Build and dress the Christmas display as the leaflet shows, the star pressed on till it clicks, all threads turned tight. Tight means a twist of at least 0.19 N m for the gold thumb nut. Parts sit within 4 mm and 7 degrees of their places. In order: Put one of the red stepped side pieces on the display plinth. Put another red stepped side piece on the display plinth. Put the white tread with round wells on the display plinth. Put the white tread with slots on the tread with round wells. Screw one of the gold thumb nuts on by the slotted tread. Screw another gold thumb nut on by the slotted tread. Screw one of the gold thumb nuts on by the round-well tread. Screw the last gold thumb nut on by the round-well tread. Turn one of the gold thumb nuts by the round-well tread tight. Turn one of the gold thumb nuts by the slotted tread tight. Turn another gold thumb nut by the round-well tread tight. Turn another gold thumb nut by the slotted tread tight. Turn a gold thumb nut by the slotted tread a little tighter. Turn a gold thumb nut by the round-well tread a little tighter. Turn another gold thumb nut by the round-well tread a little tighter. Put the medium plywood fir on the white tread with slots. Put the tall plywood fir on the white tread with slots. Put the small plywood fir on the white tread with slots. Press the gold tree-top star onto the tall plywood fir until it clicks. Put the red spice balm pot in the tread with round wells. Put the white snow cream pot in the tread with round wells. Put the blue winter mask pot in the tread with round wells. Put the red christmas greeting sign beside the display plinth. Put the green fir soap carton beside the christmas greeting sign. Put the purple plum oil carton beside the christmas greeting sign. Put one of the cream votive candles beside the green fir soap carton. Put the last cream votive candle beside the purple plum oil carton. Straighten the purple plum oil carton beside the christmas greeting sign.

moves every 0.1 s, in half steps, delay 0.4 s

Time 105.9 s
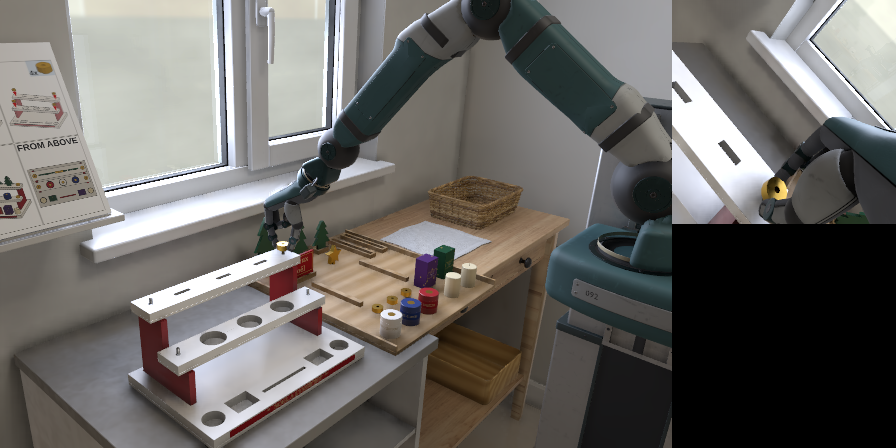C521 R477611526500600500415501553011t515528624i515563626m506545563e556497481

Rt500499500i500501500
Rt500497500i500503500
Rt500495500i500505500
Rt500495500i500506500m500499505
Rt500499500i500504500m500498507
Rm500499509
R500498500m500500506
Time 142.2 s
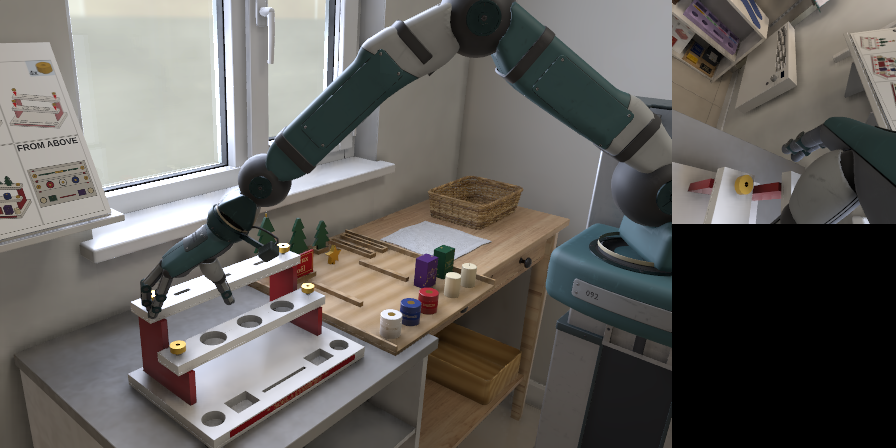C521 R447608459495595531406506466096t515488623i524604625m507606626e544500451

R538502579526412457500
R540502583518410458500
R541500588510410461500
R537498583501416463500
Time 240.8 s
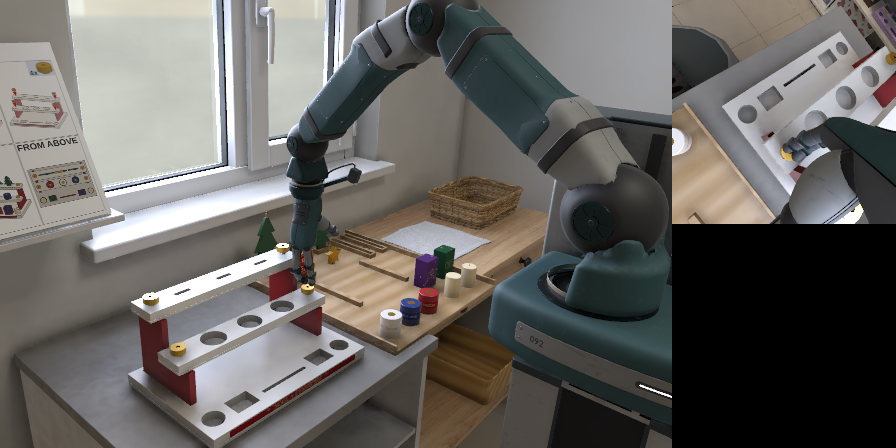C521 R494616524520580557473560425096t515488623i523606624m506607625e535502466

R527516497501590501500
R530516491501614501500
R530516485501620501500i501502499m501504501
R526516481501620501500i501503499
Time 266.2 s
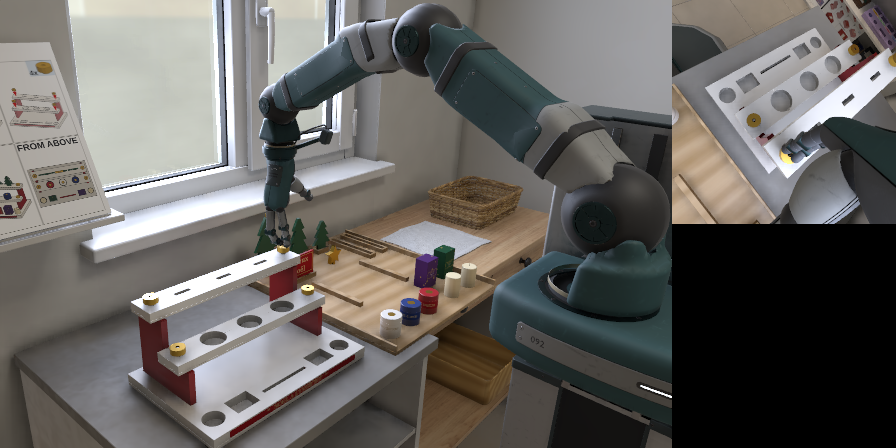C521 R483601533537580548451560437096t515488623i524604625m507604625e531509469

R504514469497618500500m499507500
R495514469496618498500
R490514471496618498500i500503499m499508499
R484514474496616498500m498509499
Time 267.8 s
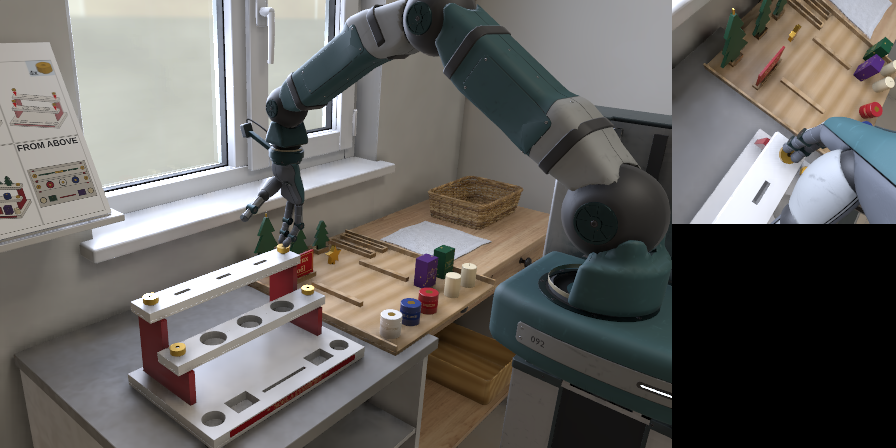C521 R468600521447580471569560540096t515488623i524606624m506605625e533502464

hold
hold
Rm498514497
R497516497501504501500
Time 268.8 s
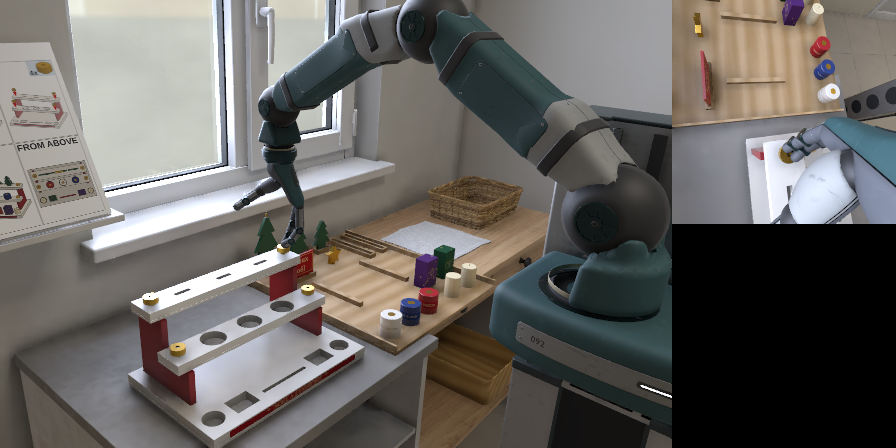C521 R467600526440580501580560499096t515488623i524606624m507605625e532504465

R502482482501444501500
R508494473500406500500m501494502
R512500472500392500500m502488503
R518502475500388500500m502488502
R523502478500388500500
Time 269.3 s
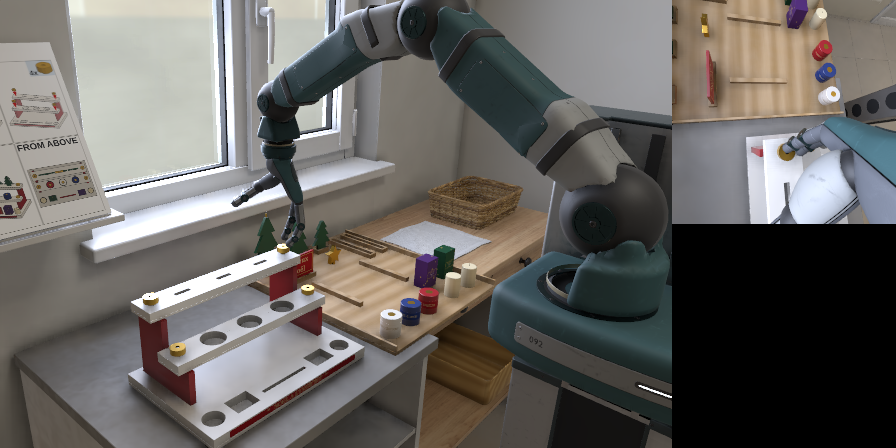C521 R466598524440580495580560507096t515488623i524606624m504619623e532503464

R527502483500390500500
R531502490500390500500
R533502497500390500500
R532500502500390500500
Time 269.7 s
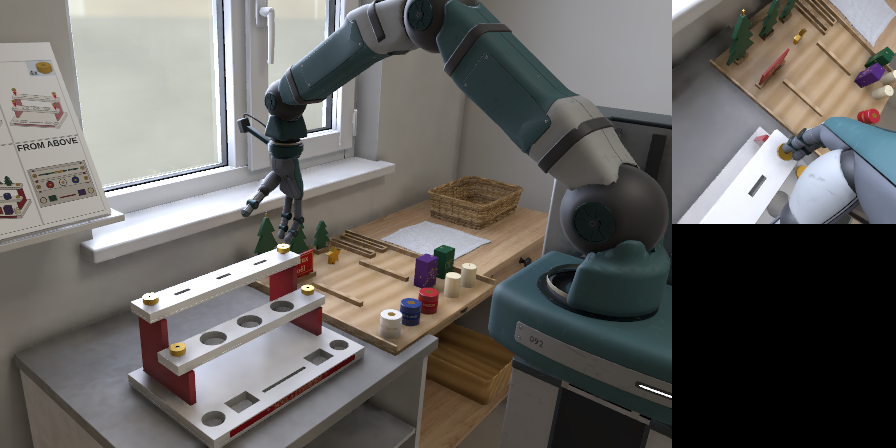C521 R470598517463580453549560563096t515488623i524606624m506608625e534500463

R531502510500388500500
R528502515500388500500
R525502521500388500500
R520502528500386500500
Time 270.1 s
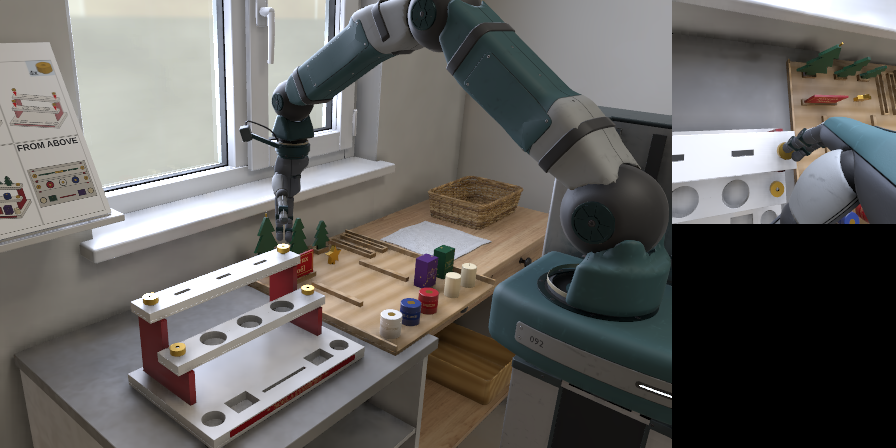C521 R479598515510580441487560579096t515488623i524606624m506607625e535500464

R515502530500386500500
R506502533500386500500
R498502532500384500500
R492502532500384500500
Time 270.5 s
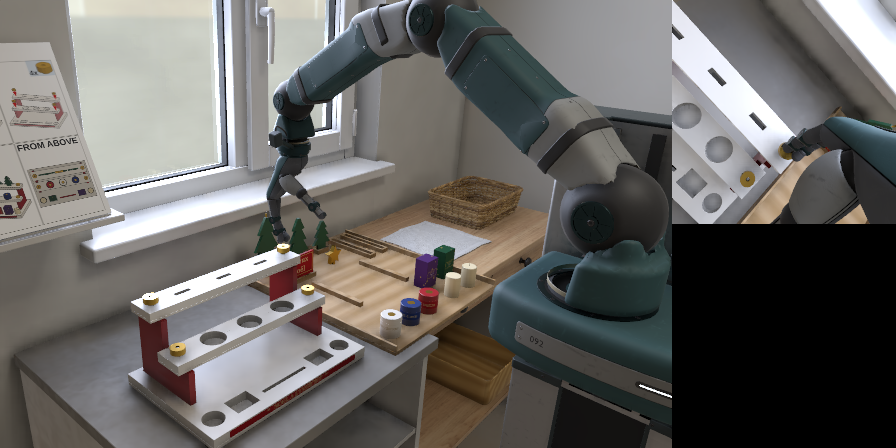C521 R486598519551580469432560542096t515488623i524606624m506607625e535502466

R486500529500384500500
R479500525500384500500
R472502520500382500500
R467502514500382500500
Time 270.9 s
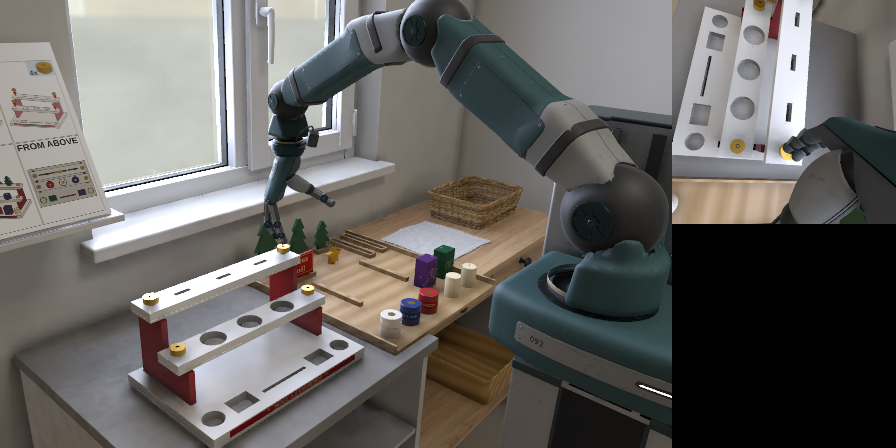C521 R487599530554580525427560467096t515488623i524606624m506607625e533506468

R471504508500398500500
R484516501500442500500
R500522500500496500500
R517516498500558500500
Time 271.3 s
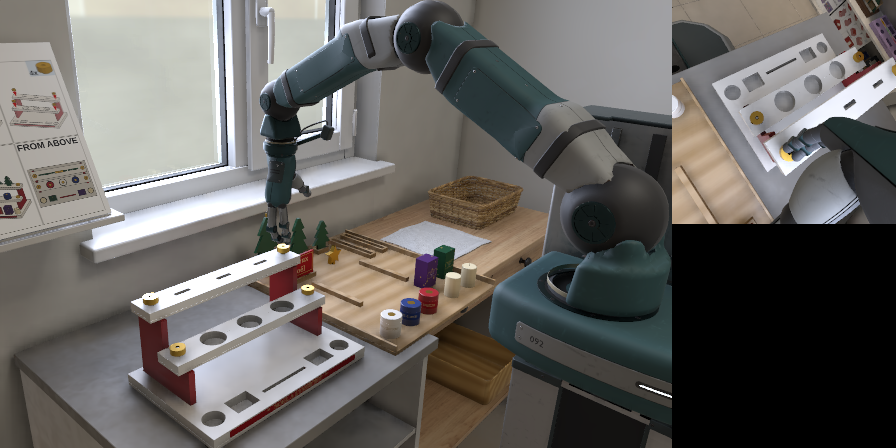C521 R481599535521580556472560425096t515488623i524606624m506607625e532508468

R528514495501600501500i500501500
R531514490501616501500m501503501
R529514484500620500500
R525514480500620500500m501504501
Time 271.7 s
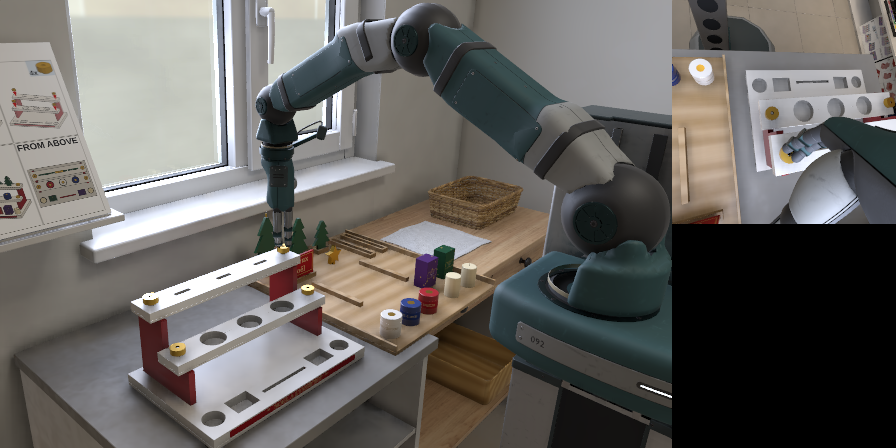C521 R479601535511580559486560421096t515488623i524604624m506604625e530509468

R519514474500620500500i501503499
R515514469500620500500m500505501
R508514468497618500500m500506500
R501514469496616498500i500503498
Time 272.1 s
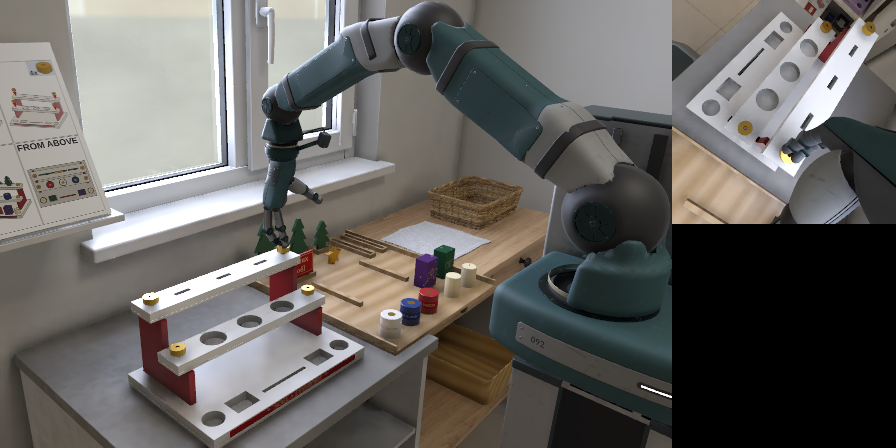C521 R485601531548580536435560453096t515488623i524604625m506604625e532508469

R494514470496616498500m500507500
R487514471496618498500i499503499
R482514475496616498500m499508499
R477512481494614497500i499500500
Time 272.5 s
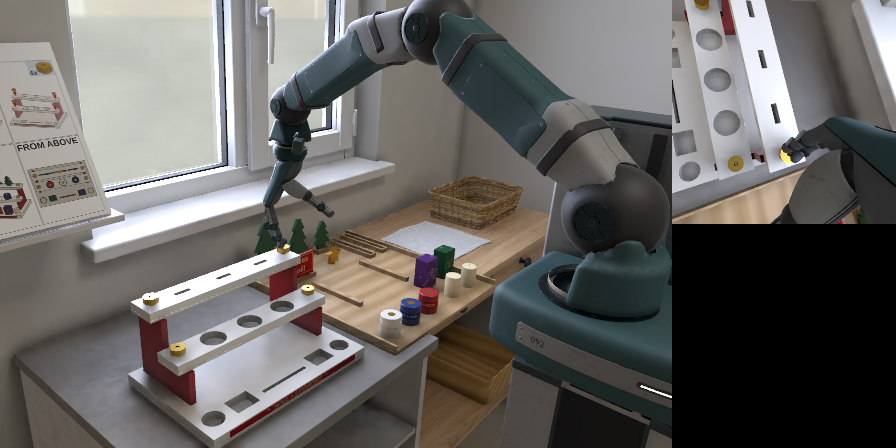C521 R487601522557581487422559521096t515488623i524605624m507604626e534505468

R474512486494614497500i500499500m499509499
R471514492494614497500m499509499
R470514498494616497500
R472514505494614497500i500500501m499510499
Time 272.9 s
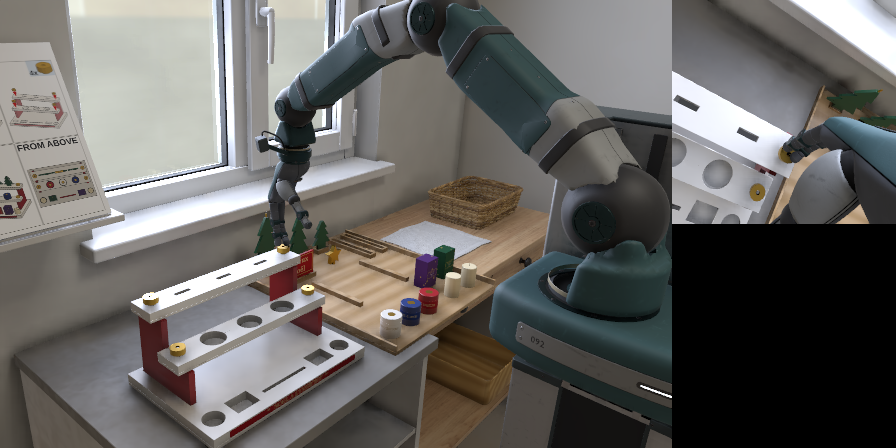C521 R481601516525582448463558573096t515488623i524608624m507604626e535501466

R473514512496614498500m499510499
R477514516496614498500m499511499
R481514521496614498500
R485514525497616500500
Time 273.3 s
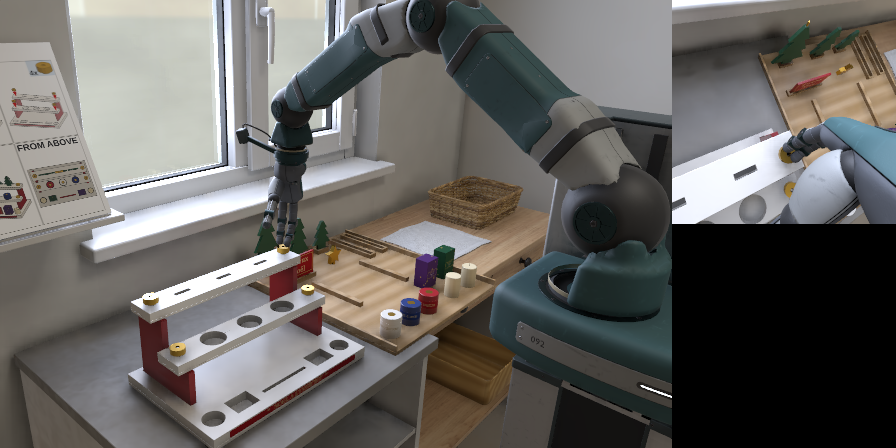C521 R473601516476580445529559575096t515488623i524606624m507604625e535501465

R489514524500602500500m499511499
R495514513500558500500m499512499
R497514503500520500500
Rm498512498
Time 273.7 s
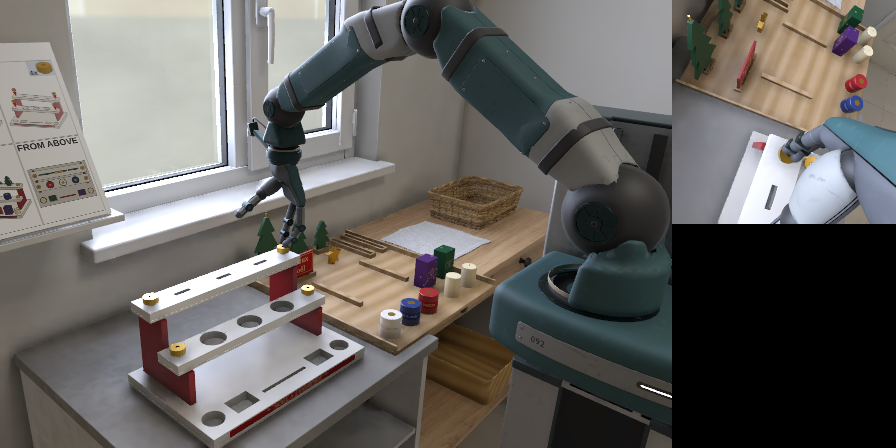C521 R467601522443580480575560527096t515488623i524605625m507605625e533502464

hold
Rm498513498
Rm498513497
hold
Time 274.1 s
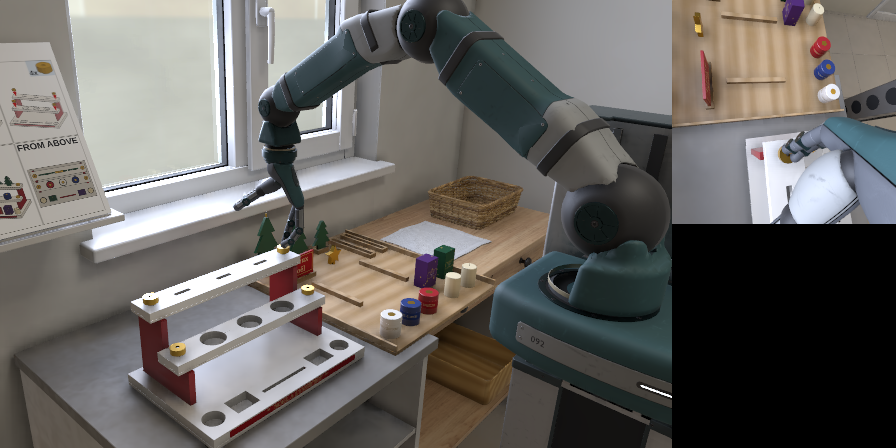C521 R467600526440580501580560499096t515488623i524604625m507605626e532504465

Rm497513497
Rm497513497
R497510497
R497494497m497514498
R500478494501492501500m497513498
R503482483501450501500
R506492475501410501500m501495501
R512500472500392500500m502490502
R516502474500388500500m502489502
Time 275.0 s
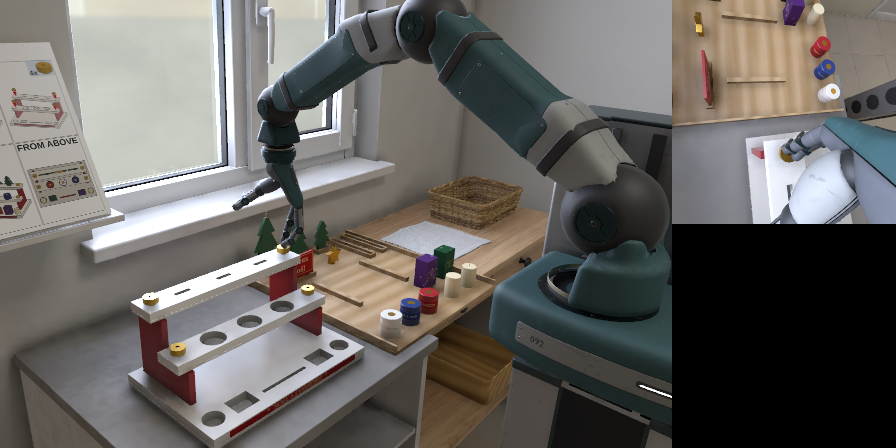C521 R466600526440580500580560499096t515488623i524604625m505610625e532504465

R523502478500388500500
R527502483500390500500
R530500488500390500500
R531502495500390500500
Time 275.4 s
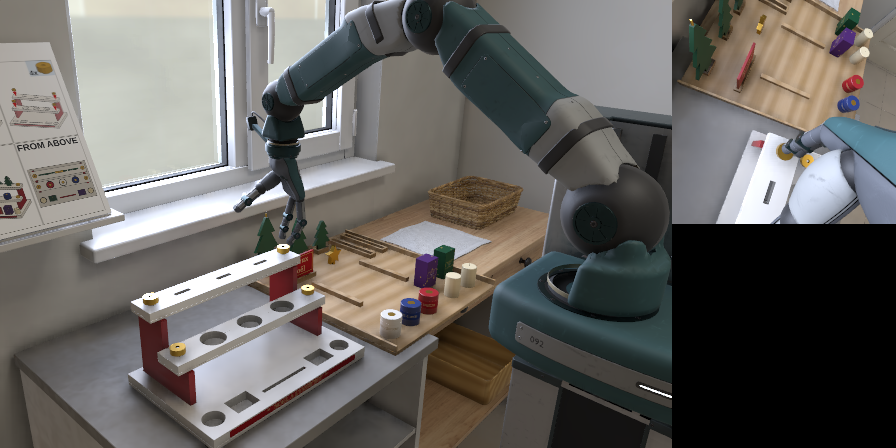C521 R468598519449580468568560542096t515488623i524604625m505613624e534501463

R532502502500390500500
R531502510500388500500
R528502515500388500500
R525502521500388500500
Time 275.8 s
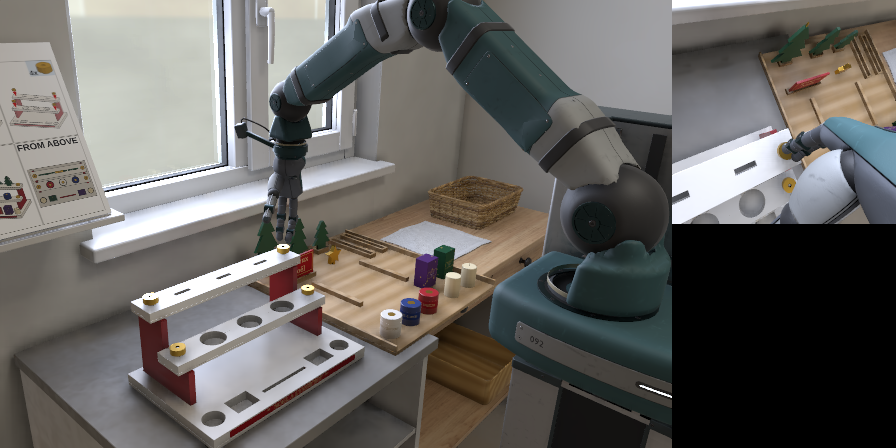C521 R476598514496580440505560580096t515488623i524604625m506607625e535500464

R520500528500386500500
R515502530500386500500
R507502531500386500500
R500502533500386500500
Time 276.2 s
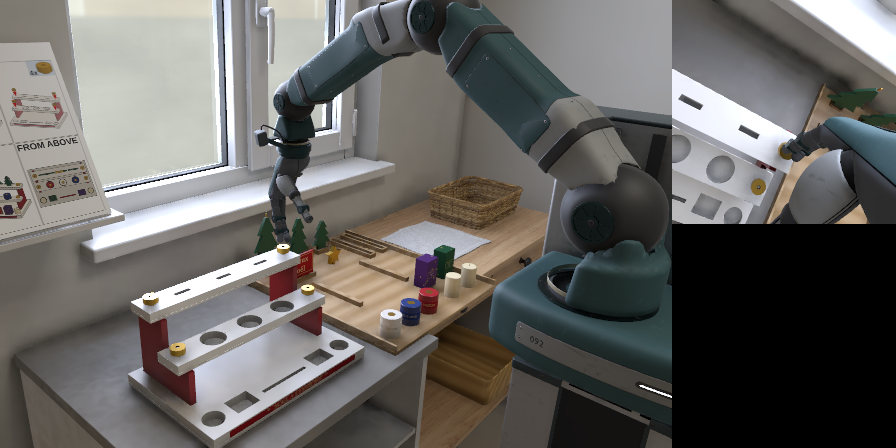C521 R484598517538580453450560562096t515488623i524604625m506607625e535501466

R493502531500384500500
R486502529500384500500
R479500528500384500500
R474502522500382500500
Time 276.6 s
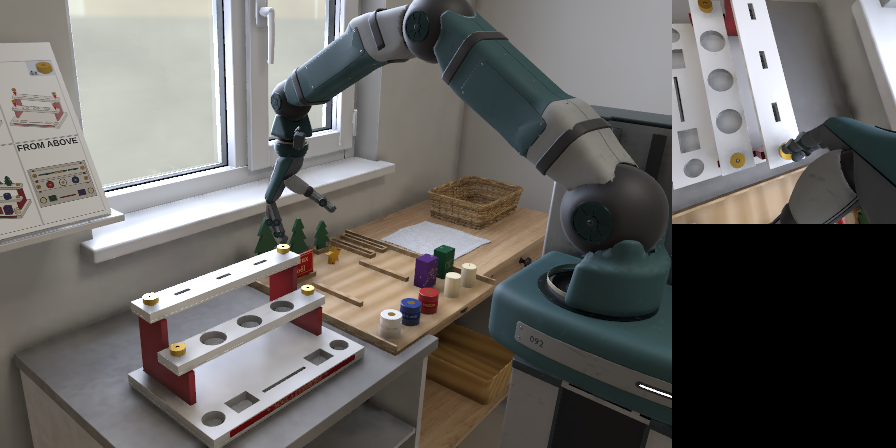C521 R488599526560580505420560494096t515488623i524604625m506607625e534505468

R470502515500382500500
R470504506500394500500
R482514501500438500500
R497522500500490500500
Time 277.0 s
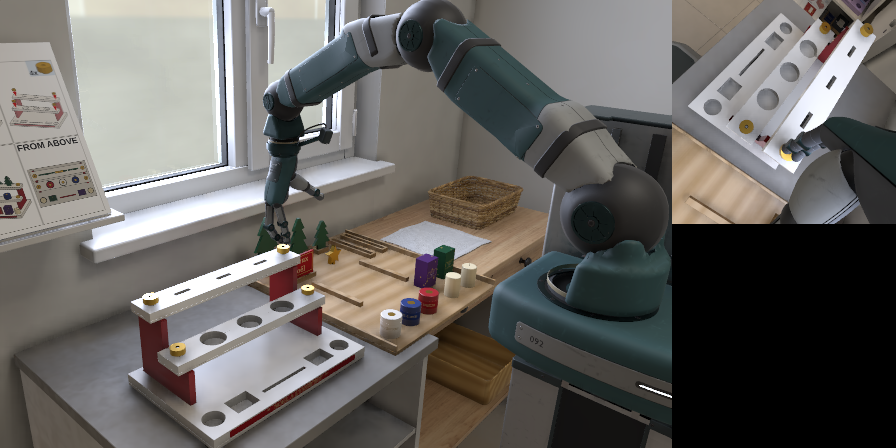C521 R483599534534580550454560434096t515488623i524604625m506607625e532508468

R516516499500552500500
R527512497500598500500
R531512493501616501500m501504500
R530512485501620501500m501505500
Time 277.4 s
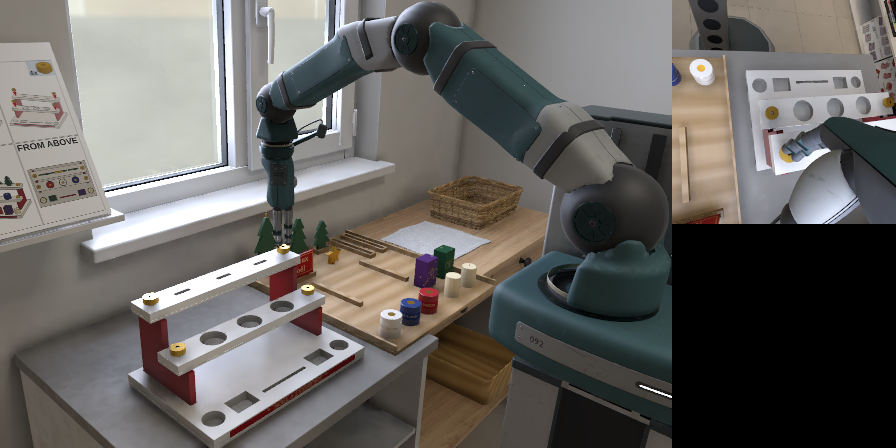C521 R477600536500580560500560420096t515488623i524604625m506606625e531508468

R526512478500620500500i500503499
R519512474500620500500m501505500
R515514472499618501500m501505500
R508514468497618500500i500503499m501506500
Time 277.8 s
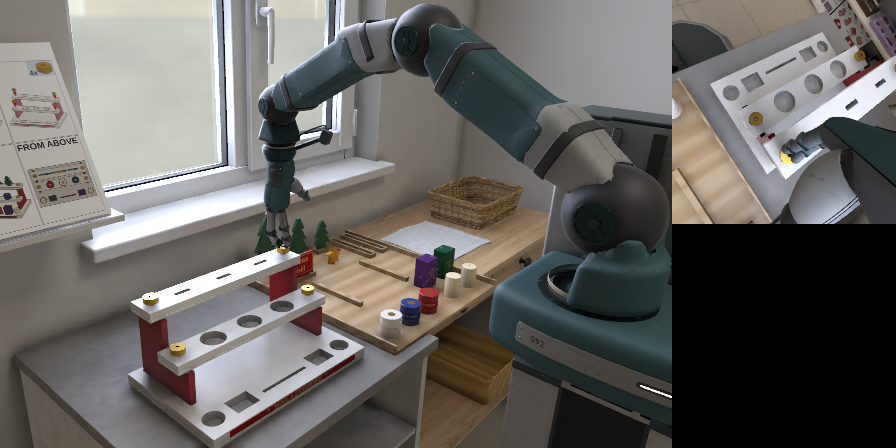C521 R483601533533580550456560434096t515488623i524604625m506604625e531509469

R501512469496618498500m500506500
R494512470496618498500
R487512471496616498500
R480512475496616498500m499507500
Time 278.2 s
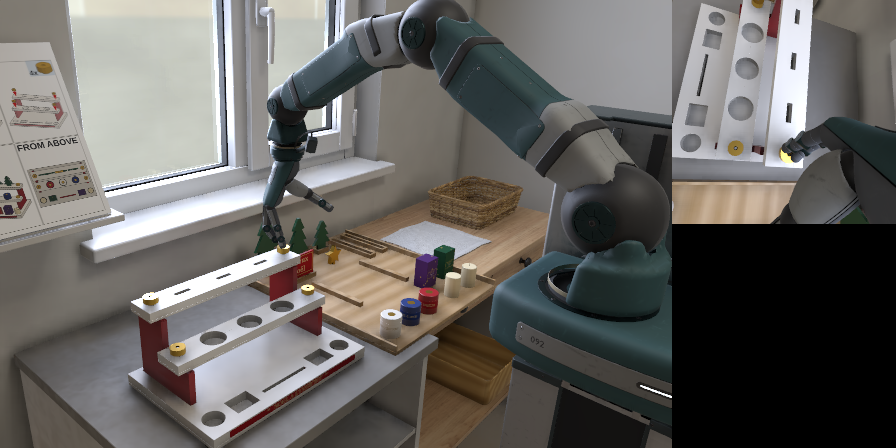C521 R487601526559581507420559493096t515488623i524605624m507605625e533506468

R477512481496616498500
R474512486494614497500m499508500
R471512492494614497500
R470512498496614498500i500499500m499509500
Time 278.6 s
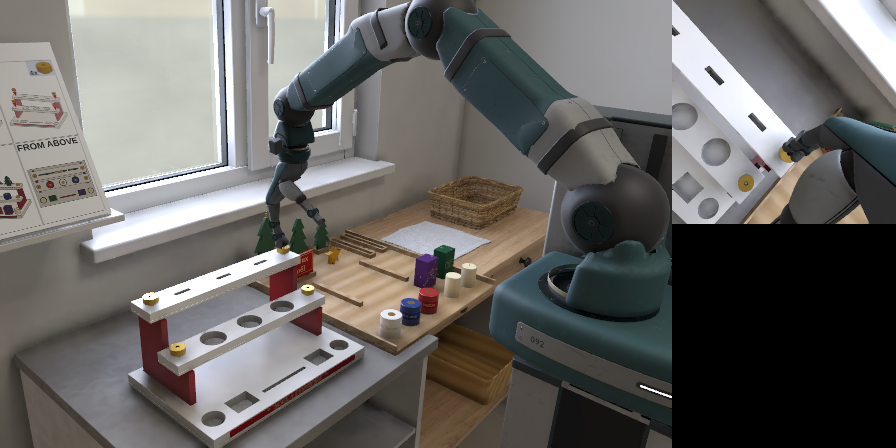C521 R484601518542581460441558556096t515488623i524607624m507605625e535503467

R470514503496614498500i500498501
R473514509496614498500m499510499
R475514515496614498500
R479514522496614498500m499511499
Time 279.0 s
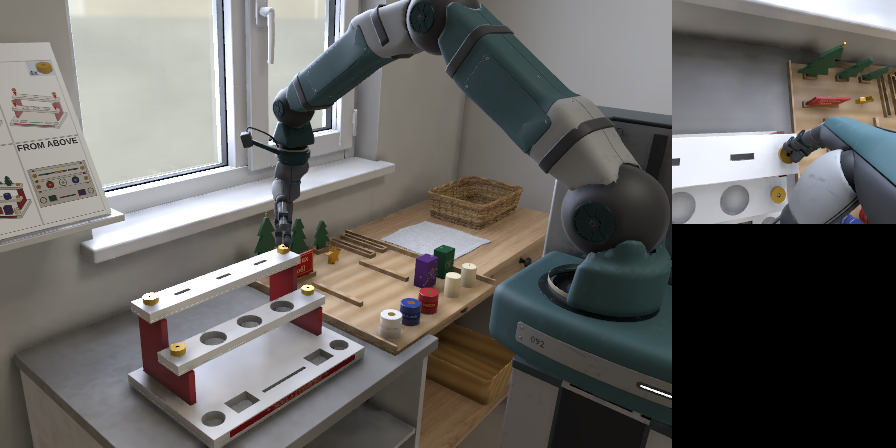C521 R476601515496581441502559581096t515488623i524608624m507604625e535501465

R485514525497616500500
R489516524499606499500
R494516514500564500500m499511498
R496516504500522500500
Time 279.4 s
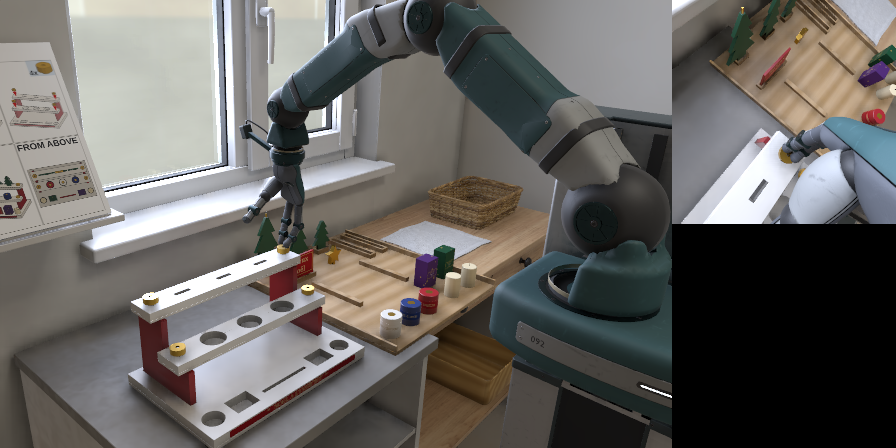C521 R469601519453580463561560551096t515488623i524606624m507604626e534501464

Rm499512498
hold
R497510497
R497494497m498513498
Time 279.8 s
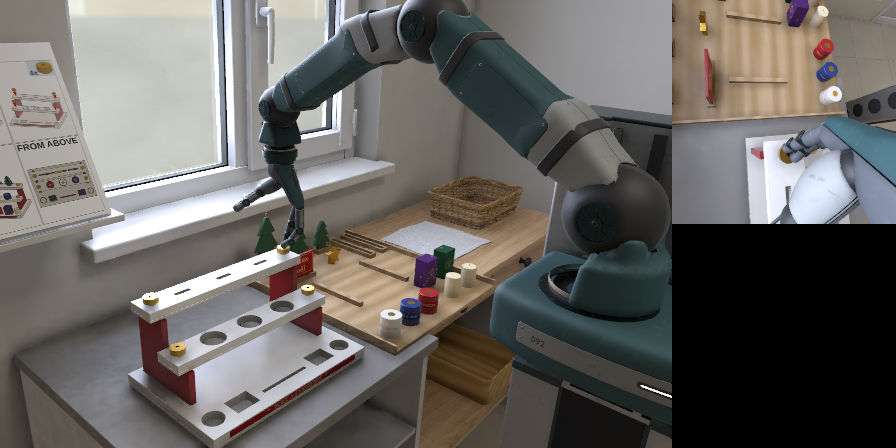C521 R467601526440580501580560499096t515488623i524606624m507605626e532504465

R499478496501492501500m498513497
R502482484501450501500
R506492475501410501500m500495500
R512500469501392501500m501490502
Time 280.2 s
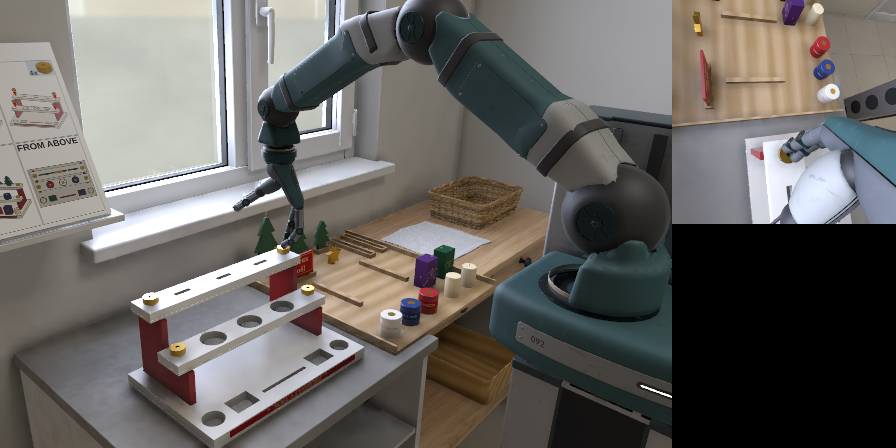C521 R466600526440580500580560499096t515488623i524606624m507606626e532504465

R518502472500388500500m501490502
R523500478500388500500
R527502483500390500500
R530502491500390500500
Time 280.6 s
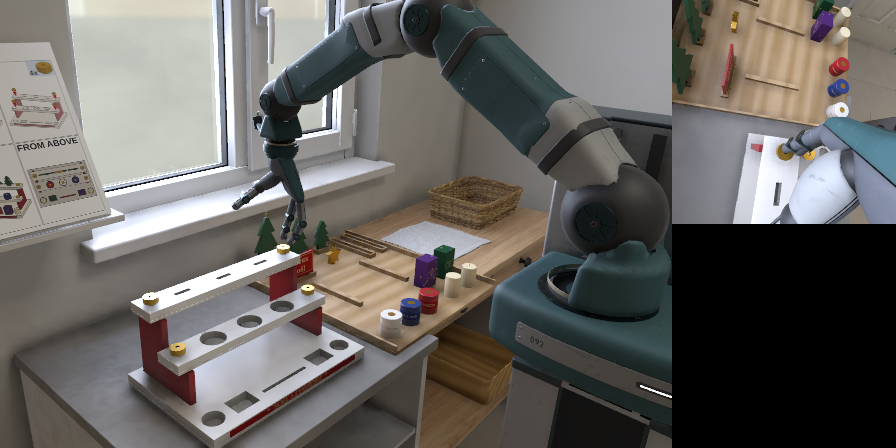C521 R467598522443580479575560527096t515488623i524606624m505616623e533502464

R533502497500388500500
R532502502500388500500
R531502510500388500500
R528502515500388500500
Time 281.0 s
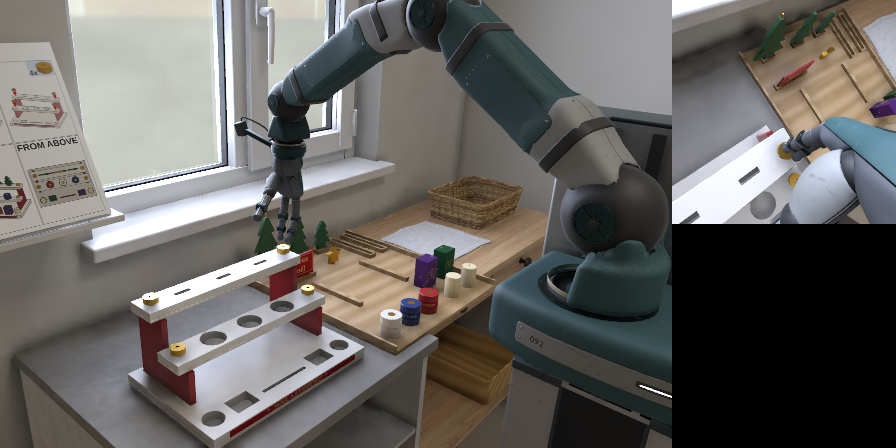C521 R473598515478580444529560574096t515488623i524606624m506607625e535500464

R525502521500388500500
R519500526500388500500
R515502527500388500500
R507502531500386500500
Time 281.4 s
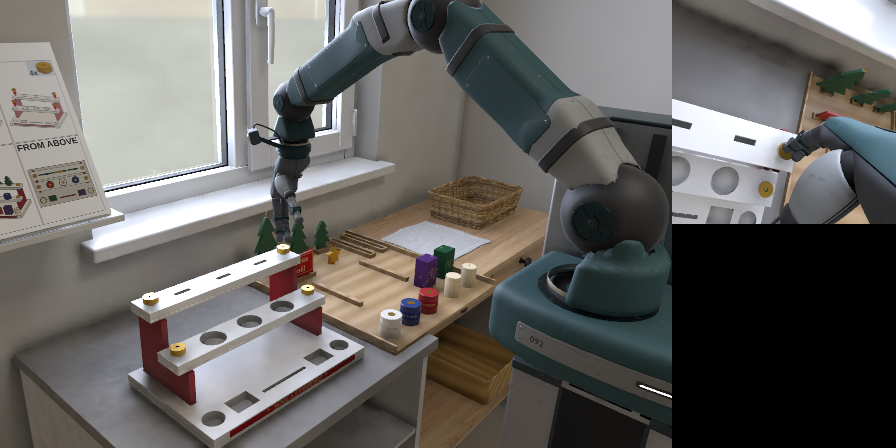C521 R482598516527580447464560571096t515488623i524606624m506607625e536501465

R499502534500384500500
R493502534500384500500
R486500529500384500500
R479500525500384500500
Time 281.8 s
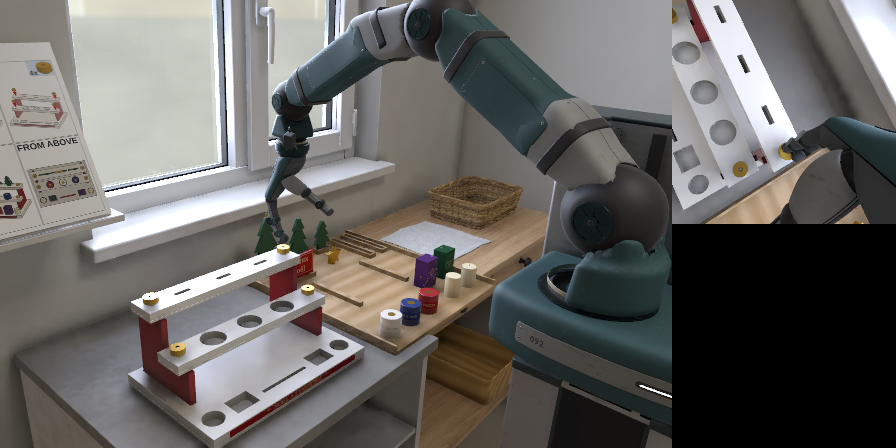C521 R488599524559580492421560511096t515488623i524606624m506607625e534504468

R475502520500384500500
R470502515500382500500
R470504509500394500500
R480514502500436500500
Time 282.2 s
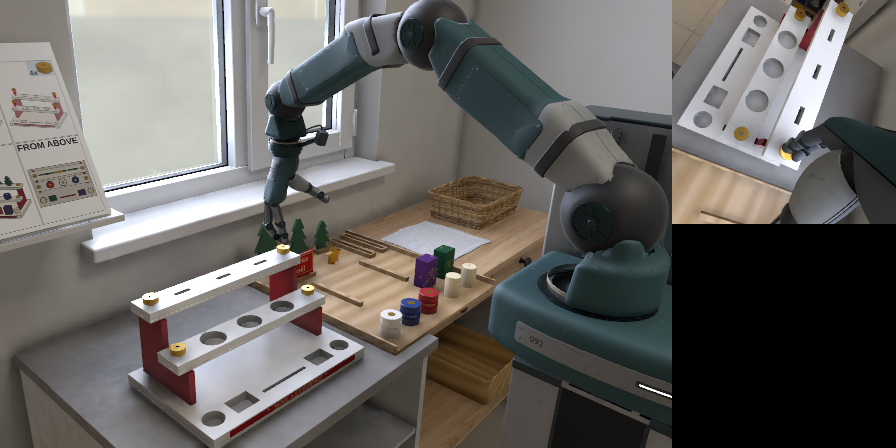C521 R486599532548580536435560453096t515488623i524606624m506607625e533507468

R497522500500490500500
R516516499500552500500
R528514495500598500500
R531512490501616501500i500502499m501503500
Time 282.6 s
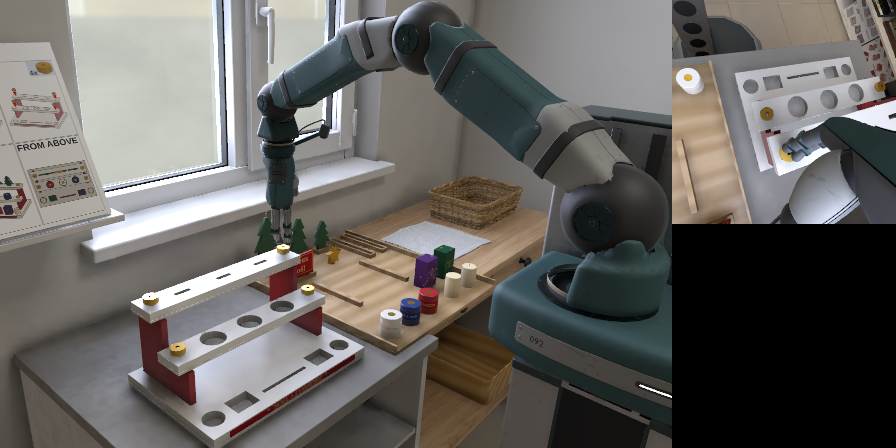C521 R478600536505580560493560420096t515488623i524606624m506607625e531508468

R532512484501620501500m501504500
R526514478500620500500m501505500
R519514474500620500500i500503499
R514514471500618500500
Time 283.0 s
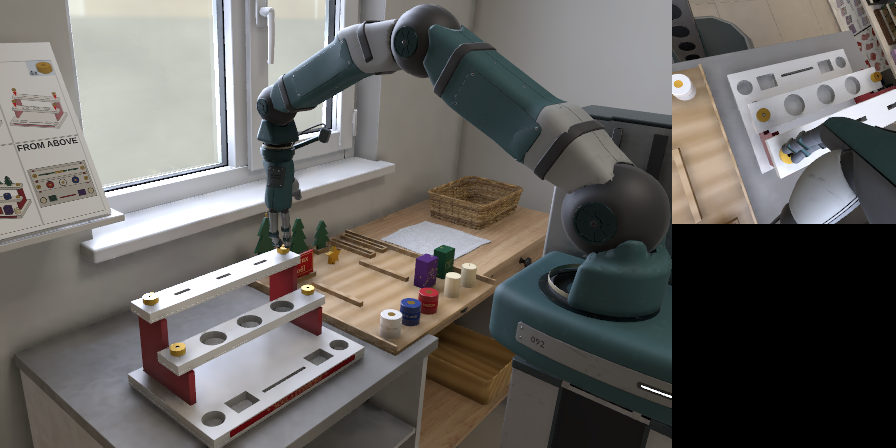C521 R482601534528580553464560429096t515488623i524604625m506604625e531509469

R508514468497618500500m501505500
R501512469496618498500i499503499m501506500
R494512470496618498500
R487512471496616498500m500506500
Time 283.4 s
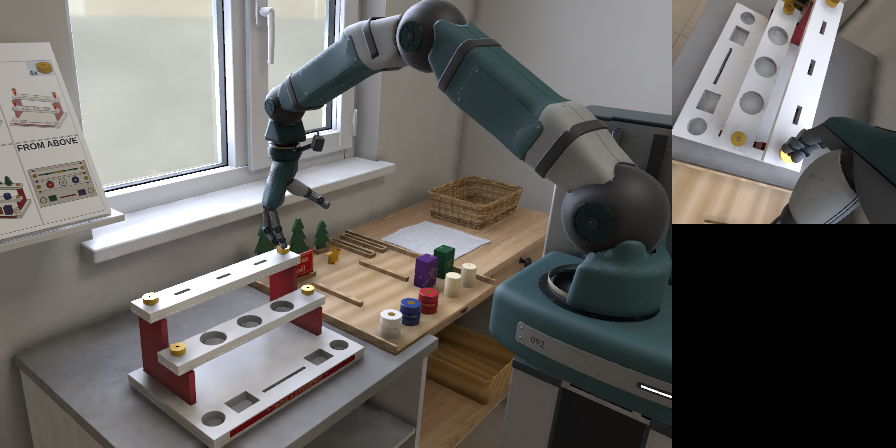C521 R487601528557580520424560476096t515488623i524605624m506604625e533507469

R480512475496616498500m500507500
R475512479496616498500i499502499
R474512486496614498500m500508500
R471512492494614497500
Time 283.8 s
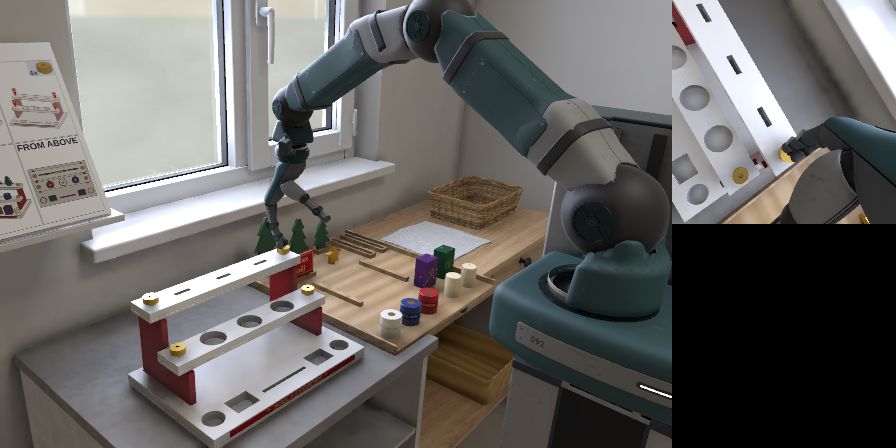C521 R485601519546581464436558550096t515488623i524606624m507604625e535503467

R470512498494614497500i500499500m499509500
R470514503496614498500
R471514510496614498500i501499501m499510499
R474514516496614498500m499511499
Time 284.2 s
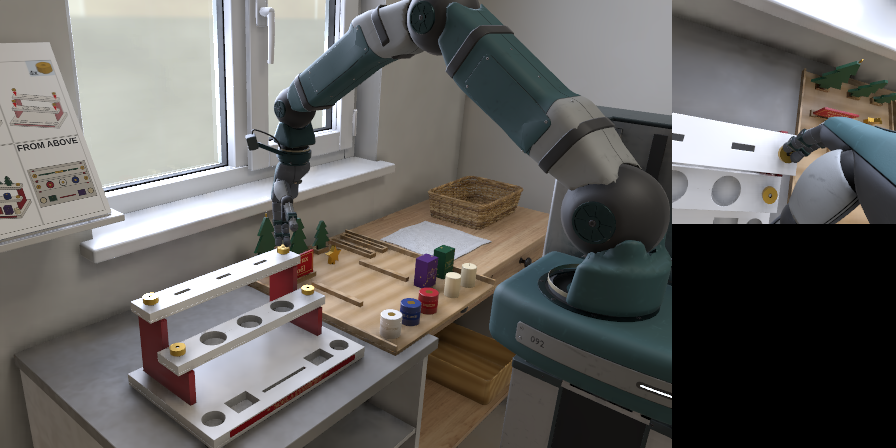C521 R479601515508581442486558580096t515488623i523607624m507604625e535501465

R479514522497614500500m499511498
R485514525497614500500m500511498
R489516524499604499500m500512498
R494516514500564500500
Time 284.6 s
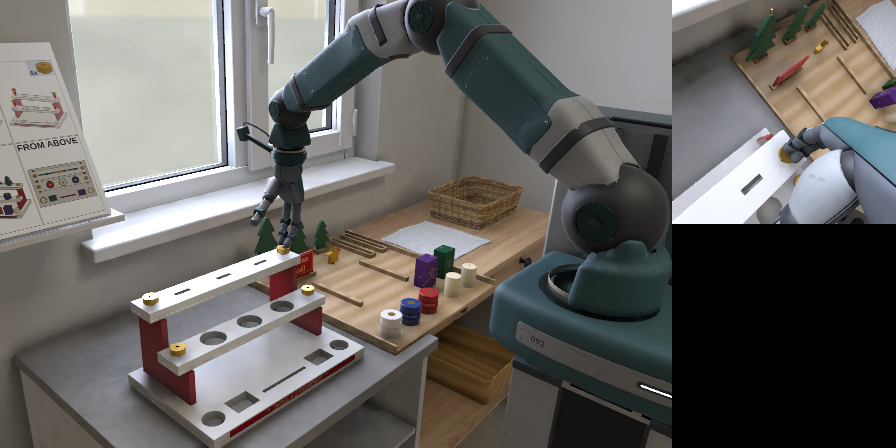C521 R470601518461580454549560563096t515488623i523607624m507604626e534501464

Rm499512498
hold
Rm499513498
R497510497
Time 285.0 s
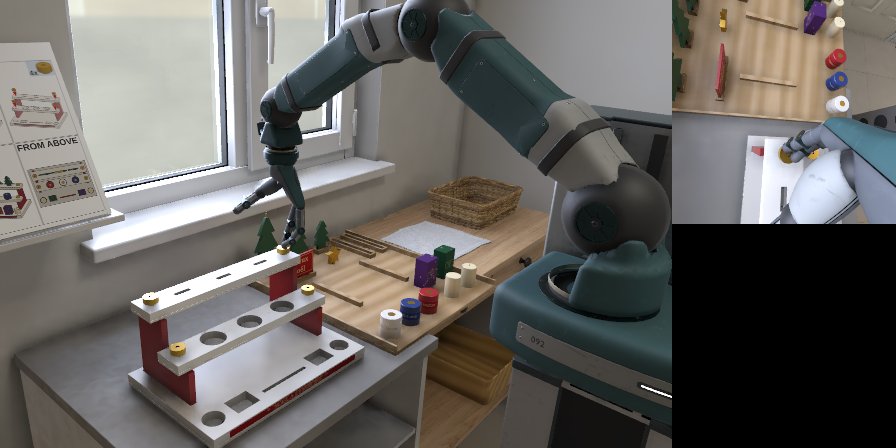C521 R467601525440580495580560506096t515488623i524606624m507605626e532504465

R497494497
R499480496501492501500
R502482484501450501500m499509497
R508490473501408501500m500496500
R512500472500392500500m500491501
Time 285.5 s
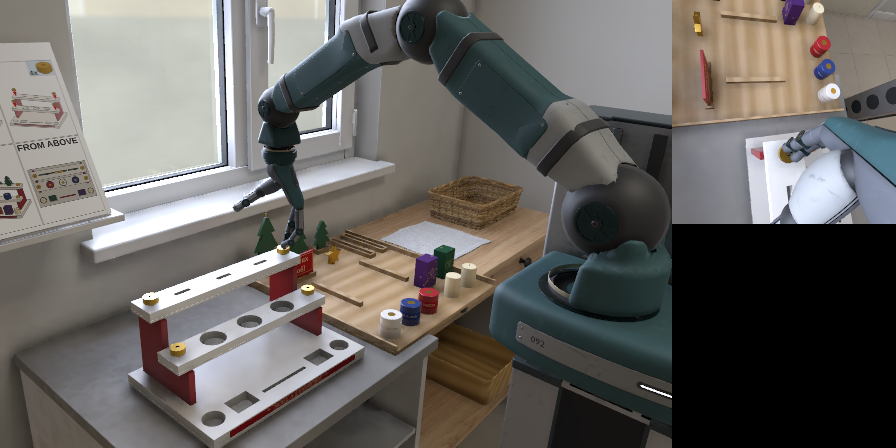C521 R467601526440580501580560499096t515488623i524606624m507605626e532504465

R516502474500390500500m501491502
R523502478500388500500m500494501
R527500483500388500500m500497501
R530500488500390500500
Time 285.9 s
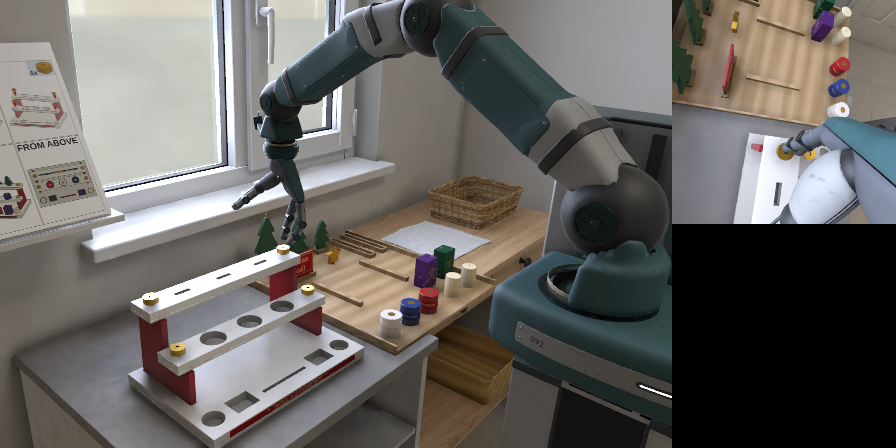C521 R467598521443580479575560528096t515488623i524606624m506616623e533501464

R533502497500390500500
R532502502500388500500
R531502510500388500500
R528502515500388500500
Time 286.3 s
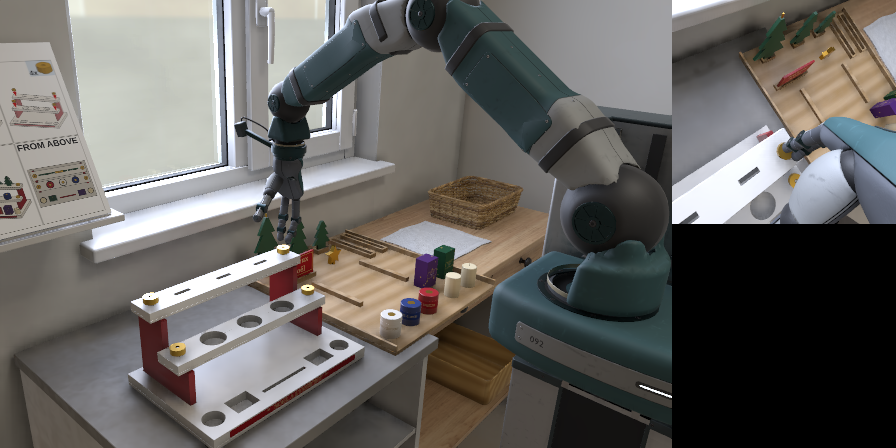C521 R473598515478580444529560574096t515488623i524606624m506607625e535500464

R525504521500388500500
R519502526500388500500
R515502530500386500500
R507502531500386500500
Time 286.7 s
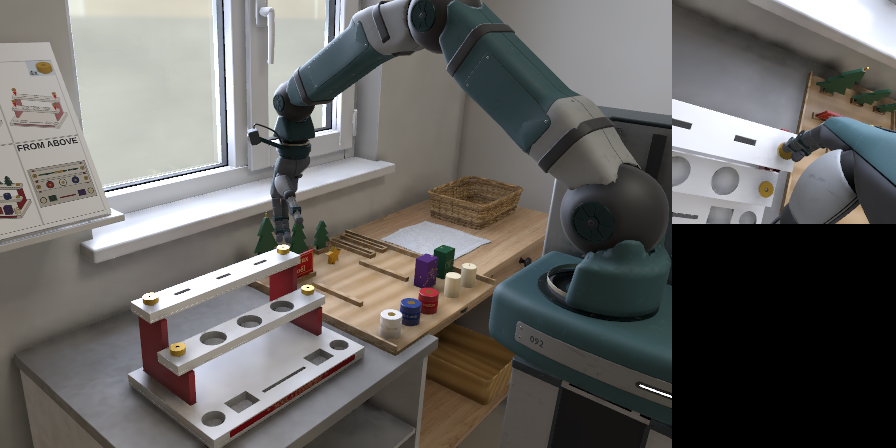C521 R482598516527580447464560572096t515488623i524606624m506606625e536501465

R500500533500386500500
R493502531500384500500
R486502529500384500500
R481502526500384500500
